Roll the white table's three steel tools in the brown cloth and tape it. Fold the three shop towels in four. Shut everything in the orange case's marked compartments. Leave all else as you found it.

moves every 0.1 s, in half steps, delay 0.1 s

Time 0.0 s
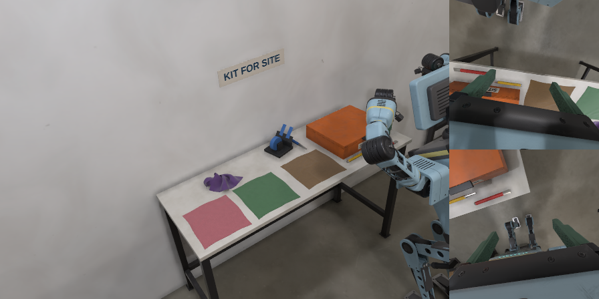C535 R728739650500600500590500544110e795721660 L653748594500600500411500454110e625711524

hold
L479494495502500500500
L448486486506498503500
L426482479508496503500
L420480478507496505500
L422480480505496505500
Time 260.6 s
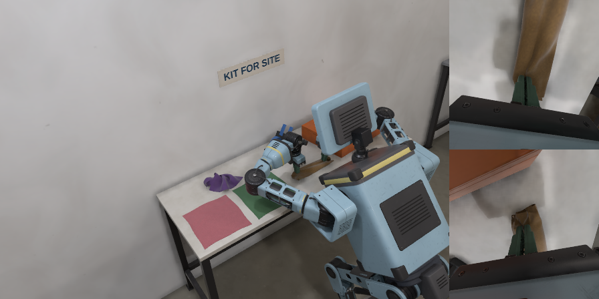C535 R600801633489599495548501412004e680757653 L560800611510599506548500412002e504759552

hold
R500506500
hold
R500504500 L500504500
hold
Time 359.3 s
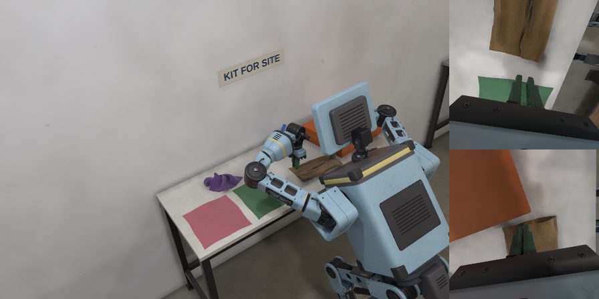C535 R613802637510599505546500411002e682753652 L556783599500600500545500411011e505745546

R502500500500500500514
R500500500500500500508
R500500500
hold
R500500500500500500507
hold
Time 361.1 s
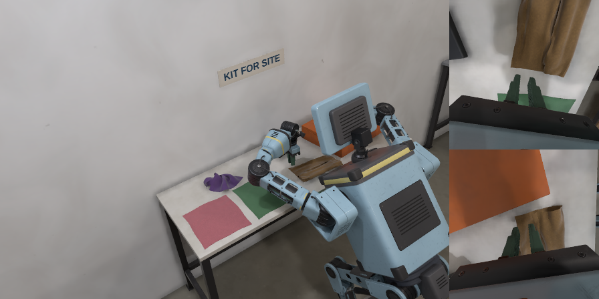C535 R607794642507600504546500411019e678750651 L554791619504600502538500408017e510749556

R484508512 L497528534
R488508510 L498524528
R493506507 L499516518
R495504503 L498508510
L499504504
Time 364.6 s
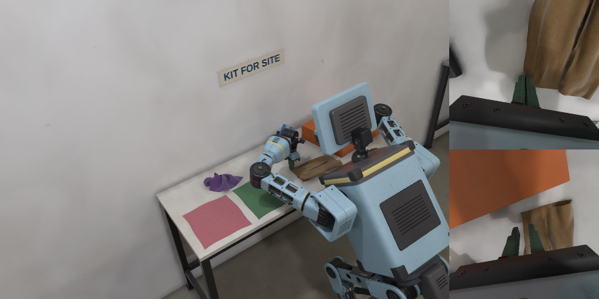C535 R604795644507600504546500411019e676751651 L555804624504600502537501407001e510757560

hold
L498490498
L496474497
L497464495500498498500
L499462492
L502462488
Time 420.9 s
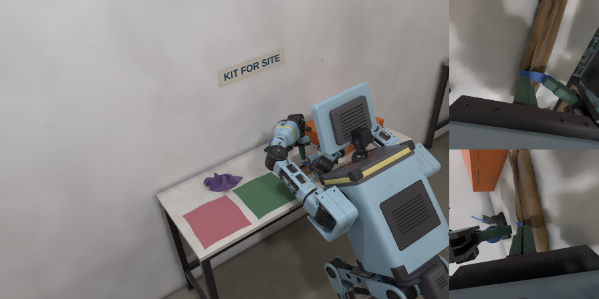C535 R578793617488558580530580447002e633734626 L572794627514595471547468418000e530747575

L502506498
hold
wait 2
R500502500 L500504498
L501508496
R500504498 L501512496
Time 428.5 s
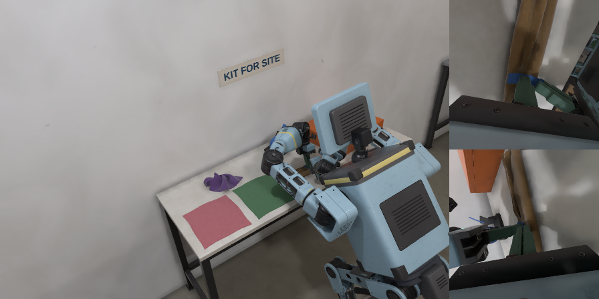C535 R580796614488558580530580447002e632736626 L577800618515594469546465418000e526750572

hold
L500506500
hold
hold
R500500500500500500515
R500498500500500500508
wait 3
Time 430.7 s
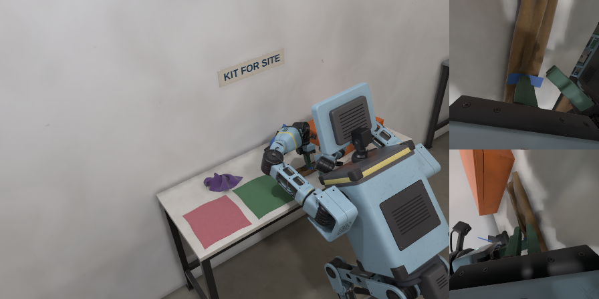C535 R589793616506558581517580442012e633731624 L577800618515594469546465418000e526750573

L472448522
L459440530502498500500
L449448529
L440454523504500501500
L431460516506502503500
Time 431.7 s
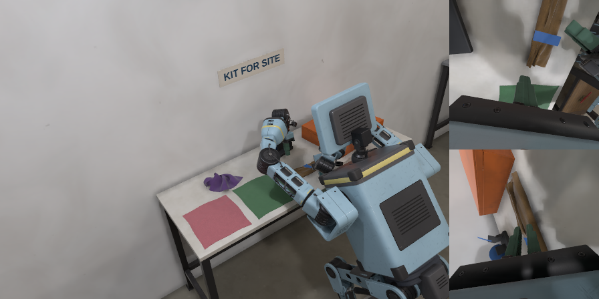C535 R589793616506558581517580442012e633731624 L545778622511597479544476414000e517741561

L431476477512506504500e466488456
L452482485508504503500e477496468
L471488492e487500480
L486496496e495498491
L496498499500500500500
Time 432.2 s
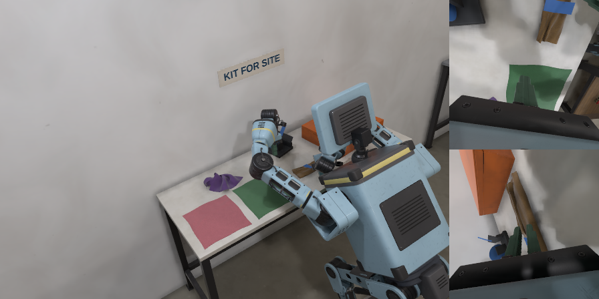C535 R589793616506558581517580442012e633731624 L532773618507599486542484411000e512739554

hold
hold
R503480509500500500503
R506460515500500500504
R507454521500496500500
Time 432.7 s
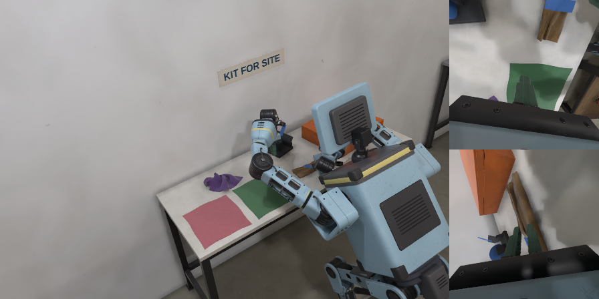C535 R589792617506558581517580442015e634730624 L531773618507599486542484411000e512739553

R502458527500492498500
R499460534501484496500
R494464540501476494503
R491468545501470492500
R491472547501466492500
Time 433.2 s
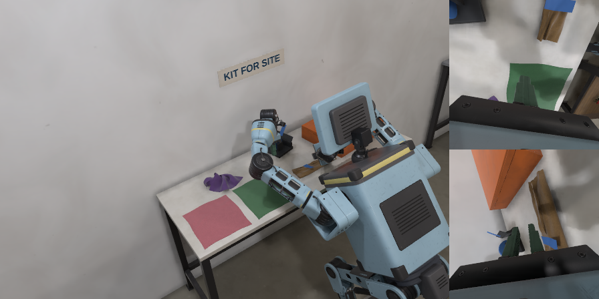C535 R589780626496558582528579446019e648724630 L531773618507599486542484411000e512739553

R488472549501466492500
R489470547499464492500e566510534
R489472547499464492500e566526543
R488472549499464492503e562538544
R487474547499464492500e557542539
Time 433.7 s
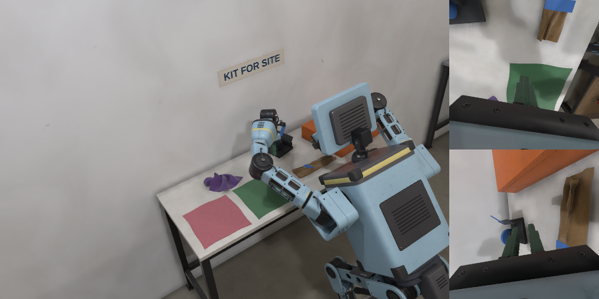C535 R586772639474559577551576459020e665728640 L532773618507599486542484411000e512739553

R487476545501464494500e553544534
R487478543501466494500e548546532
R488482541501466494500e542546527
R486486540501466492500
R484486540501468492500
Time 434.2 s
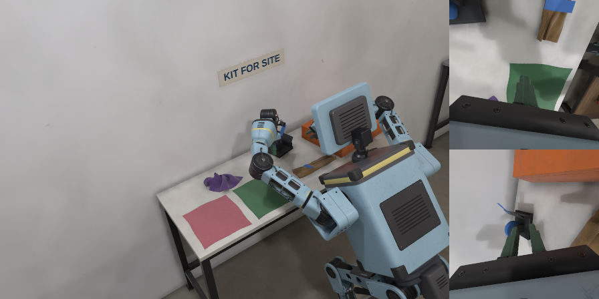C535 R582766651456561565566572478022e677739648 L532773618507599486542484411000e512739553

R484486538501468494500
R484490536501466492500
R484490538499466492500
R484486538499468492500
R486488536501468494500
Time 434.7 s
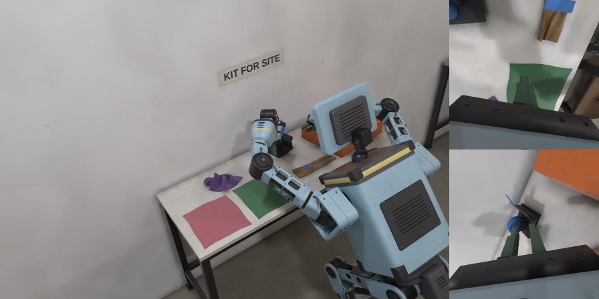C535 R578763660444564552574567498022e683743649 L532773618507599486542484411000e512739553

R486488536501466494500
R486488536501466494500
R486488536501468492500
R484492538501468492500
R482496540501466492500
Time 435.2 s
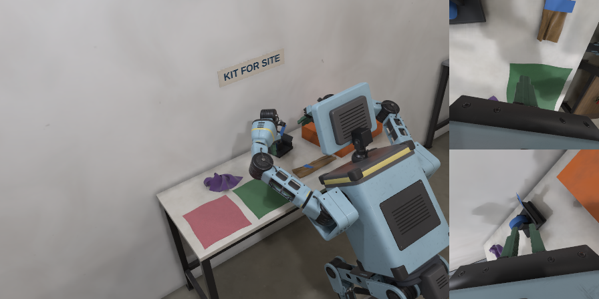C535 R574760671435569532576561523022e682747651 L532773618507599486542484411000e512739554

R478508541501466494500
R473516544501466494500
R468524548501466492500
R468526550501468492500
R471528544501470492500
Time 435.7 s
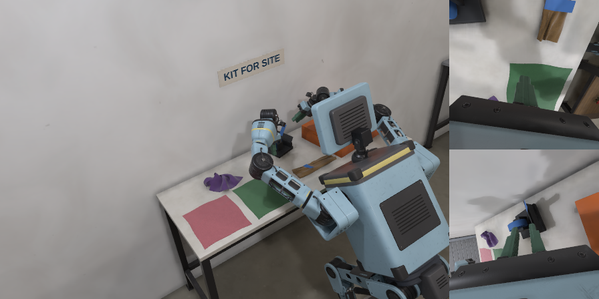C535 R568762682433573513570556544022e672751651 L532773618507599486542484411000e512739554

R476524539501474494500
R482516528501482496500
R489510517502490498500
R497504508
R499502504
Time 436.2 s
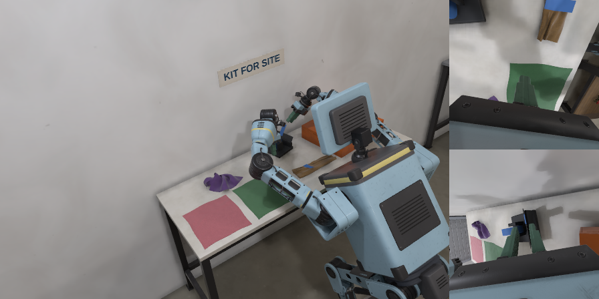C535 R562768690435576499562553558022e655753647 L531773618507599486542484411000e512739554

R500500502500500500500
hold
hold
R490512500500500500497
R478526499
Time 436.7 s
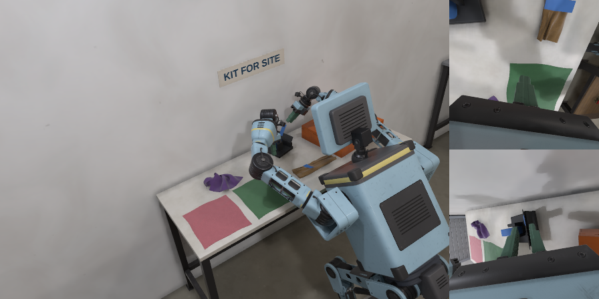C535 R562768691436576499562553558022e655753647 L531773618507599486542484411000e512739554

R472534498
R476530498
R486518500
hold
hold
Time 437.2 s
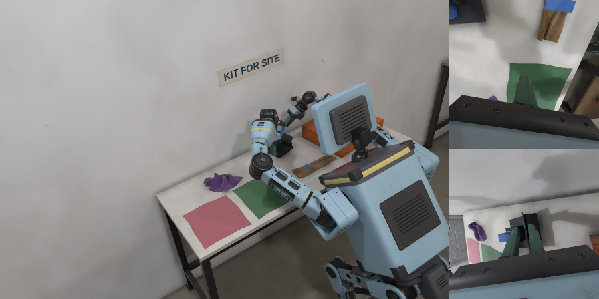C535 R556775690436576499562553558019e650756645 L531773618507599486542484411000e512739554

hold
R500502500500500500481
hold
R500500500
hold
hold
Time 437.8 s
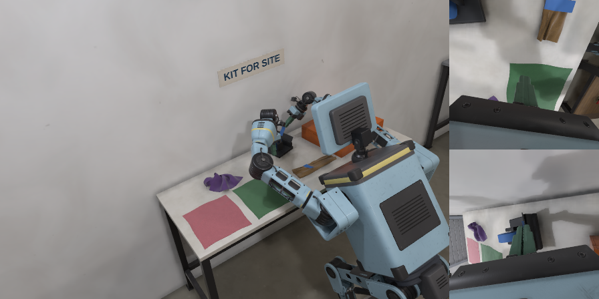C535 R556775690436576499562553558001e650756646 L531773618507599486542484411000e512739553

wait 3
R498498500
R497496495
R493494493
R493494493
R493494493
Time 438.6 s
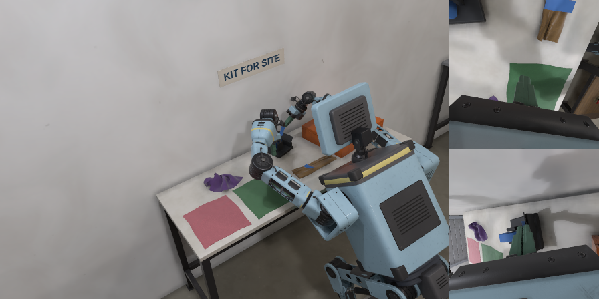C535 R555774689435576499562553559001e649755645 L531773618507599486542484411000e512739553

R493494493
R493494495
R493492495
R495490493
R495490493
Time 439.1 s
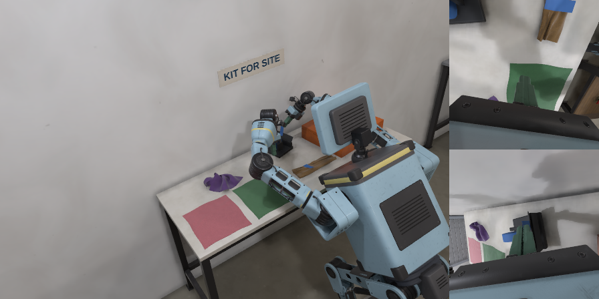C535 R553773688436577499562553558001e647754644 L531773618507599486542484411000e512739553

R495490495
R495488495
R497486495
R501486496
R505488497
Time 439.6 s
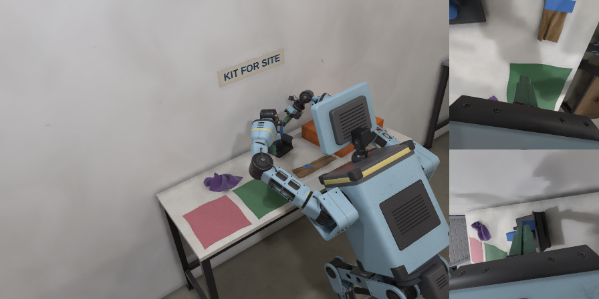C535 R552771686436577499562553558001e646753643 L531773618507599486542484411000e512739554

R507488497
R506488499
R506488499
R504488499
R506492499
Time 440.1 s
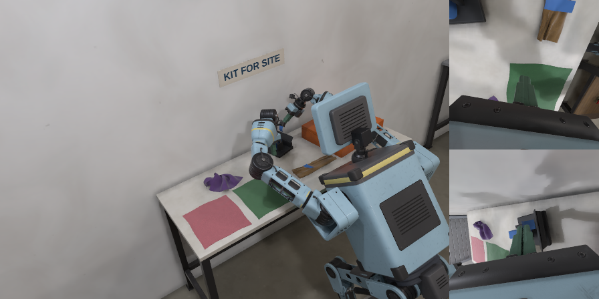C535 R554767686435576499562553559001e647751643 L531773618507599486542484411000e512739553

R504492499
R504494501
hold
hold
hold
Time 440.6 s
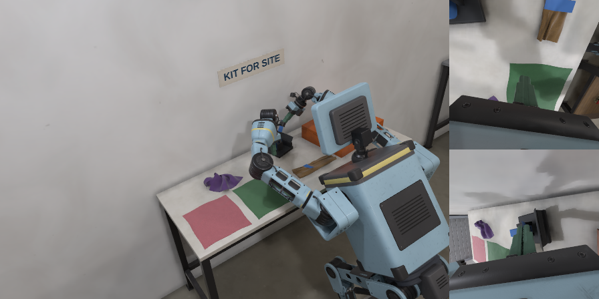C535 R554766686435576499562553558001e648750643 L531773618507599486542484411000e512739553

hold
hold
hold
hold
hold
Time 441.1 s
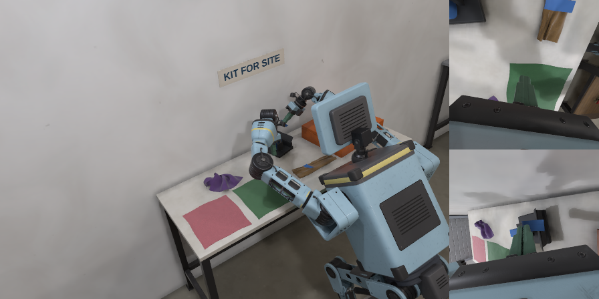C535 R554766686435576499562553558001e648751643 L531773618507599486542484411000e512739553

hold
hold
hold
hold
hold
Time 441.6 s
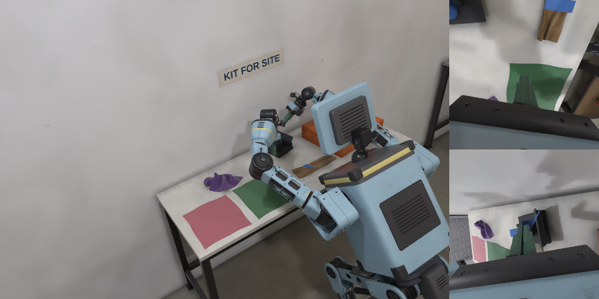C535 R554766686435576499562553558001e648751643 L531773618507599486542484411000e512739553

hold
hold
hold
hold
hold
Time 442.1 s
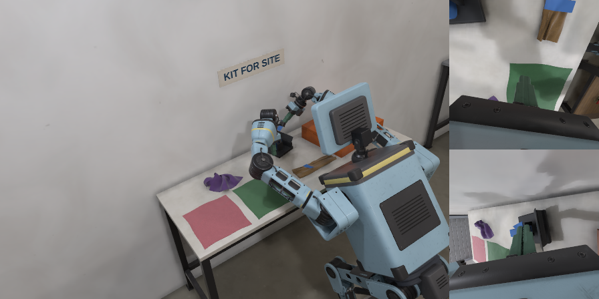C535 R554766686435576499562553558001e648751643 L531773618507599486542484411000e512739553

hold
hold
hold
hold
hold
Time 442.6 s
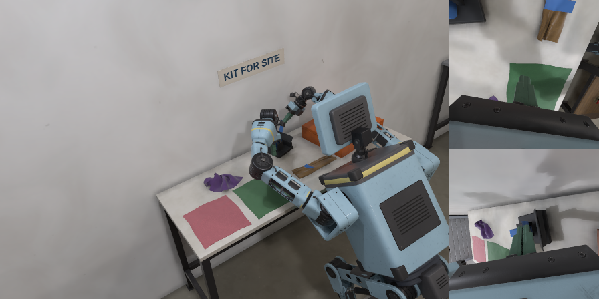C535 R554766686435576499562553558001e648751643 L531773618507599486542484411000e512739553

hold
R510494489502512502500
R521490479501522504500
R530488474501528506500e585496527
R531488470501532508500e576486520
R534486465501534508500e577482512
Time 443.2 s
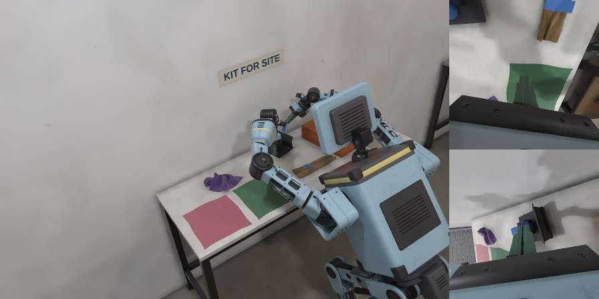C535 R559764682433574511568555548001e660751648 L532773618507599486542484411000e512739553

R536486463499536508500
R536484465501536508500
R534492465501534506500
R532496462499534508500
R530500462499534508500
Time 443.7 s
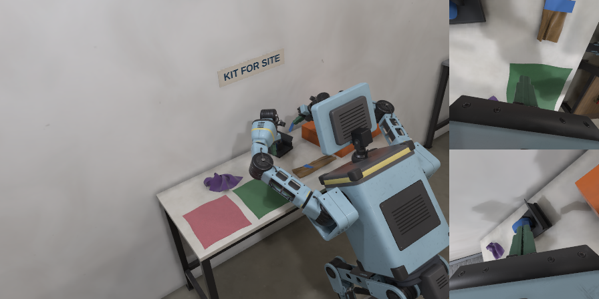C535 R569760671435568535576561523001e679744649 L531773618507599486542484411000e512739554

R530506462501534506500
R526510460501534506500
R524512459499532506500
R524512459499532506500
R526512460501532506500e488496498
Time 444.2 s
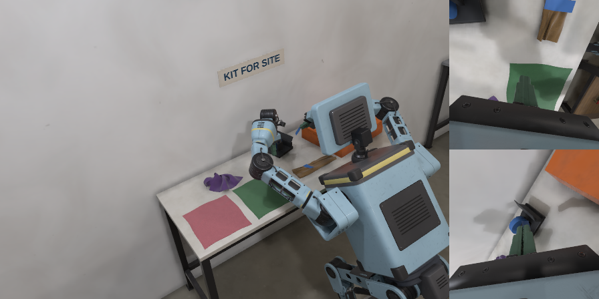C535 R576763660445564554575566500001e681740648 L531773618507599486542484411000e512739554

R527514458501532508500e480500499
R527514458501532508500e478498499
R527512458501532506500
R527514458501534506500
R527516458501534506500
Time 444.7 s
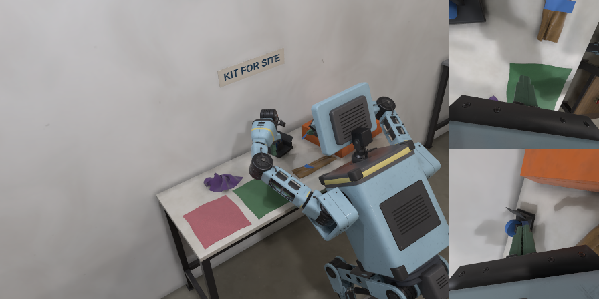C535 R584766649459559569567571479001e674738647 L532773618507599486542484411000e512739554

R525520457501534506500e458480485
R522526459501534506500e452476481
R520530459501536508500e443484479
R519532458501536508500e437492478
R519536458501536508500e439484473
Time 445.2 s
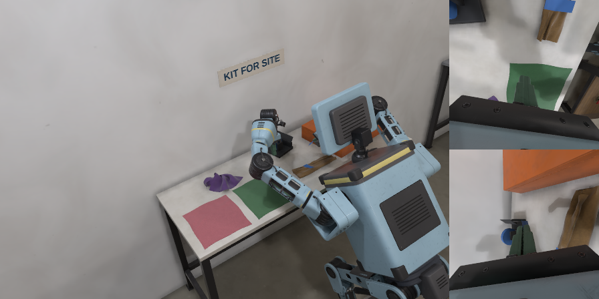C535 R590772638476556579554576462001e664734643 L532773618507599486542484411000e512739554

R517536458501536508500e441468461
R517534458501536506500e444462455
R516530462501532506500e449476460
R513526470501526506500e460492474
R509518481499518504500e472496482
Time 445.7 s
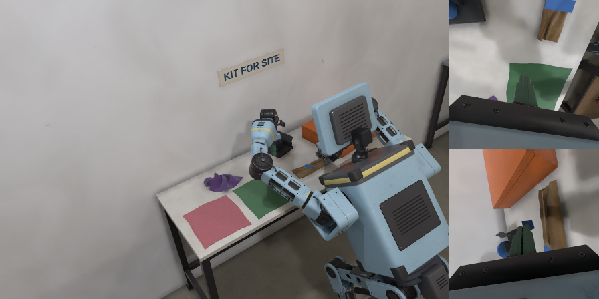C535 R594781628498554584535579450001e649728633 L531773618507599486542484411000e512739554

R506510489500510502500e486494488
Re495496493
hold
hold
hold
hold
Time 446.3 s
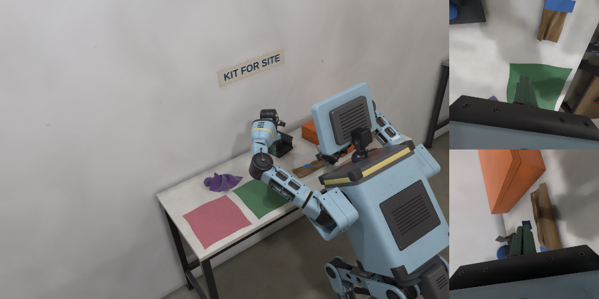C535 R595783626502554584530580448001e645727630 L532773618507599486542484411000e512739554

L532508517496500499500
L563514536492498497500
L576516544488498496500
L575516542488498496500
L575518540491498495500
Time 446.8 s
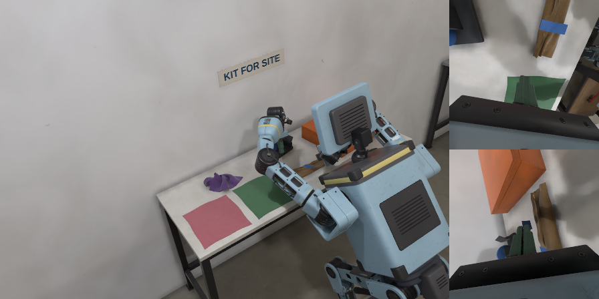C535 R595783626502554584530580448001e645727630 L544775625509598480543478412000e519740562

L577520538493496495500
L580526534492496497500
L582530531494496499500
L585534529494496499500e563512538
L583534527496496499500
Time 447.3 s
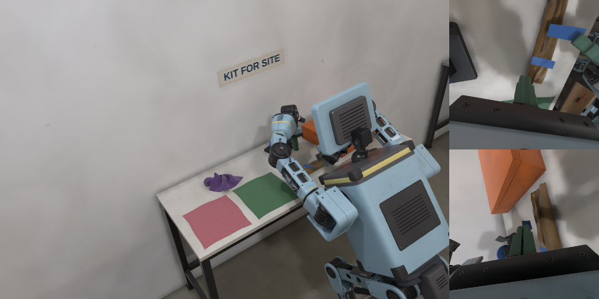C535 R595783626502554584530580448001e645727630 L565782635513595473545470416000e535744577

L575530526498496500500
L566528520498496500500
L547520513498498500500
L527512508
L512506504
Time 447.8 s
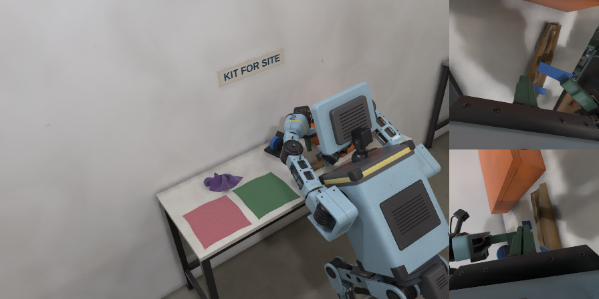C535 R595783626502554584530580448001e645726630 L582789641514595471547468418000e550748584

hold
hold
hold
R494508501 L502500498
R490516502 L505500497
R491520503 L507502495
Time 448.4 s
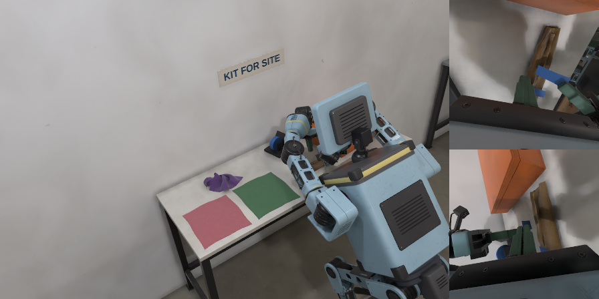C535 R594785626502554584530580448001e644727630 L583789641514595471547468418000e551748585

R494520501 L507502493
R498518500 L507502493
R500518498 L505502495
R503518494 L505502495
R503518492 L507502495
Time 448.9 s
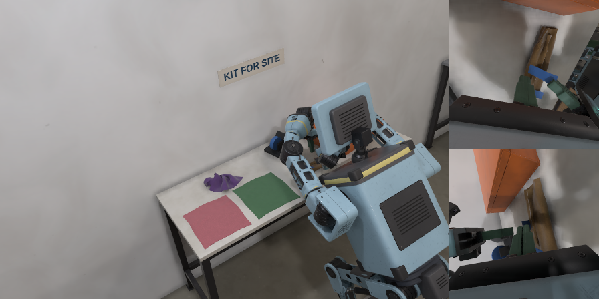C535 R593790626502554584530580448001e642730630 L585790639514595471547468418000e550748584

R503516492e491500493 L507500495
R503514492e494490489 L505500495
R503508494e496486487 L503500496
R503504496e498486488
Re499490492
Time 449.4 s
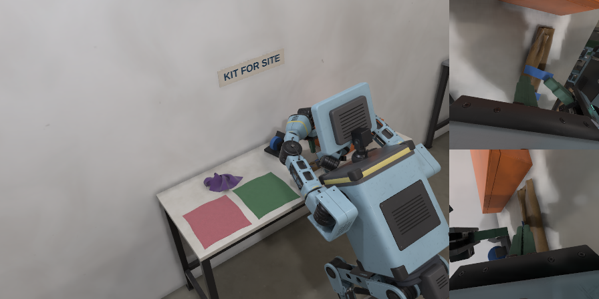C535 R594793624502554584530580448001e640729628 L586790638514595471547468418000e549748584

hold
hold
hold
L514518486
L524532475
L517524480
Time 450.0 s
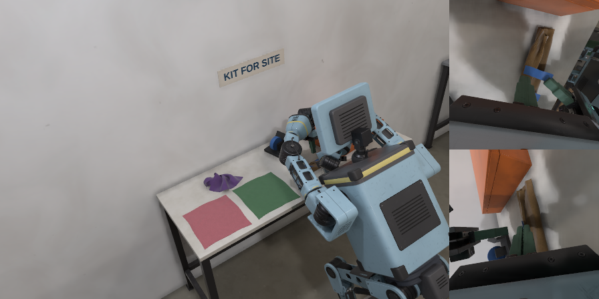C535 R594793624502554584530580448001e640728627 L587792637514595471547468418000e548749584

L505508493
hold
hold
R500502500 L500502500
L500506498
R500502498 L502510498
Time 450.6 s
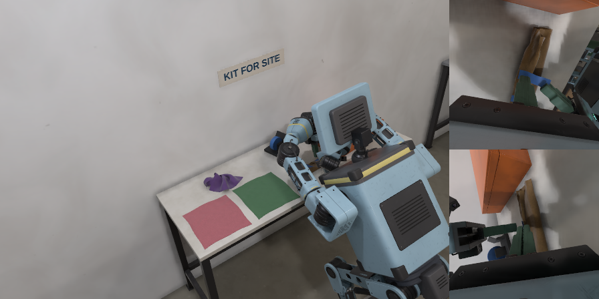C535 R594793624502554584530580448001e640728627 L590795634514595471547468418000e545750583

R500502498 L503512496
L503512496
R500502500 L501510496
R500504498 L503510496
L503512496
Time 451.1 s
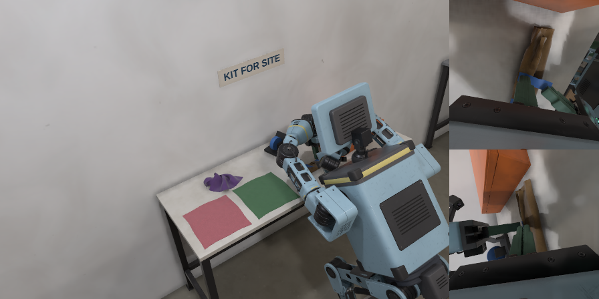C535 R594793624502554584530580448001e640728627 L590798634514595471547468418000e545751583

L502512498
R500502500 L500510498
L503510496
R500504498 L503510496
R500500500 L500500500
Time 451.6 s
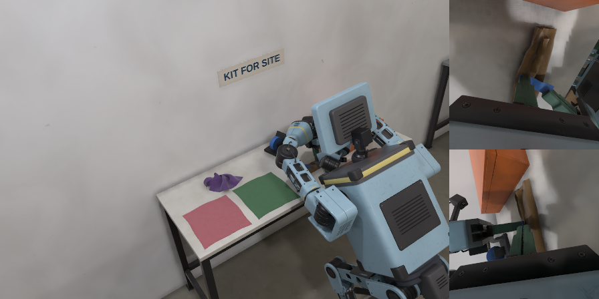C535 R594794623502554584530580448001e639728627 L591801633514595471547468418000e544752583

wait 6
L500502500
L500504500
hold
hold
L500506498
hold
hold
L500486498
L501470496
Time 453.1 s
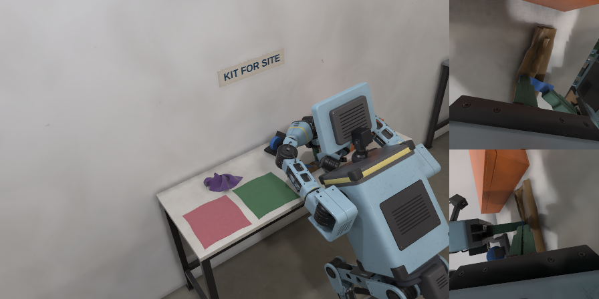C535 R594794623502554584530580448001e639728627 L591800633514595471547468418000e544752583

R505504495 L503470494498498498500
R508506489498502502500 L503482490
R508508489 L502490488496500499500
R505508491500500500500 L502492486496500499500
R503506494 L503496490
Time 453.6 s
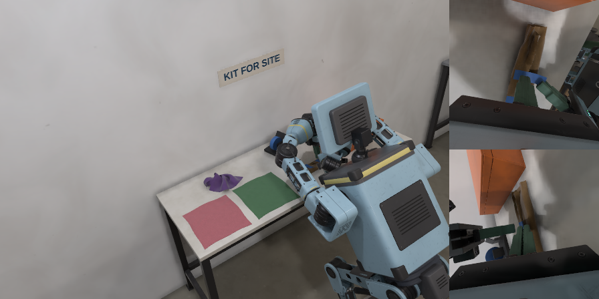C535 R596795622503555583529579447001e639729627 L591795631516594470547466419000e543750583

hold
R500500500
hold
hold
L502504498
L503506494
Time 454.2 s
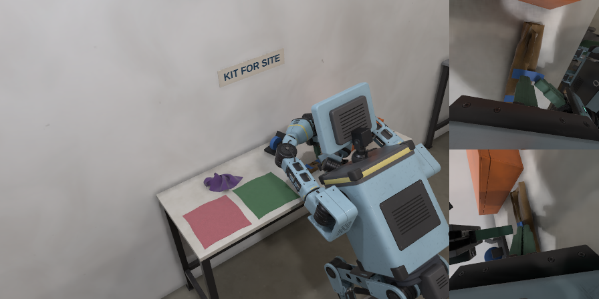C535 R596796621503555584530580447001e638729627 L592795630516594469547465419000e543750582

L503508492
L503508492
L503510492
L503510494
L501510496
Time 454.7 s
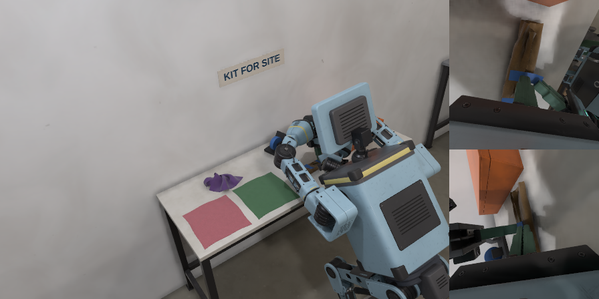C535 R596796621503555584530580447001e638729627 L593797628516594469547465419000e542751582

L500510498
L501512496
L503512496
L503510496
hold
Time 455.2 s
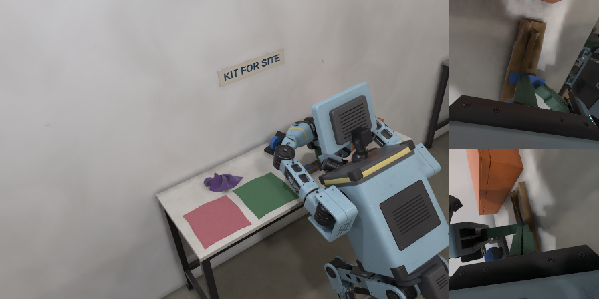C535 R596796621502555584530580447001e638729627 L593799627516594469547465419000e541752582

L500500502
hold
hold
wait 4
L500504498
hold
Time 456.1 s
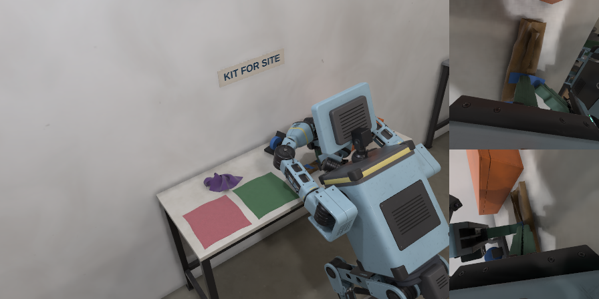C535 R596796621503555584530580447001e638729627 L593799627516594469547465419000e541752582

hold
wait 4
R500498500500500500514
R500498500500500500508
R500496500
R502496500500502500500
